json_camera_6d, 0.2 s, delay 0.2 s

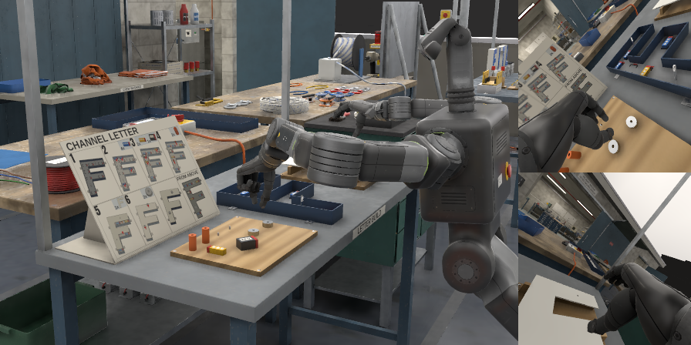R 287 -155 2189, -43 62 66, -50 -77 39, 86, tips 15 -4 124, 21 98 125, 4 97 125, -12 98 122, -28 98 106. L -1 71 1648, -4 95 30, 62 26 -74, 6, tips 15 -32 124, 15 -62 125, 6 -43 74, -10 -41 66, -21 -39 60. Base. Camera 566, 1 -97 -25
{"right": {"position": [0.287, -0.155, 2.189], "rotation": [-0.750, 0.165, -0.640, -0.504, -0.769, 0.393], "gripper": 0.086, "thumb": [0.015, -0.004, 0.124], "index": [0.021, 0.098, 0.125], "middle": [0.004, 0.097, 0.125], "ring": [-0.012, 0.098, 0.122], "little": [-0.028, 0.098, 0.106]}, "left": {"position": [-0.001, 0.071, 1.648], "rotation": [0.784, -0.159, 0.600, 0.619, 0.263, -0.740], "gripper": 0.006, "thumb": [0.015, -0.032, 0.124], "index": [0.015, -0.062, 0.125], "middle": [0.006, -0.043, 0.074], "ring": [-0.010, -0.041, 0.066], "little": [-0.021, -0.039, 0.060]}, "base": [0.000, 0.000, 0.000]}

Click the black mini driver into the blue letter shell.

{"right": {"position": [0.287, -0.155, 2.188], "rotation": [-0.751, 0.165, -0.639, -0.504, -0.769, 0.394], "gripper": 0.087, "thumb": [0.015, -0.004, 0.124], "index": [0.021, 0.097, 0.125], "middle": [0.004, 0.097, 0.125], "ring": [-0.012, 0.098, 0.122], "little": [-0.028, 0.098, 0.106]}, "left": {"position": [-0.023, 0.095, 1.558], "rotation": [0.889, -0.114, 0.444, 0.457, 0.281, -0.844], "gripper": 0.006, "thumb": [0.015, -0.032, 0.124], "index": [0.015, -0.062, 0.125], "middle": [0.006, -0.043, 0.074], "ring": [-0.010, -0.040, 0.065], "little": [-0.021, -0.039, 0.060]}, "base": [0.000, 0.000, 0.000]}
